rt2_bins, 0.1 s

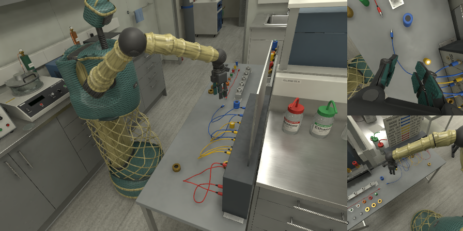R 787 -50 183, 5 3 -100, 65 -76 1, 47. Camera 915 -1163 875, -30 74 -60, 95 28 -12

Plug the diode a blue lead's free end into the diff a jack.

0 127 144 116 128 129 142 149
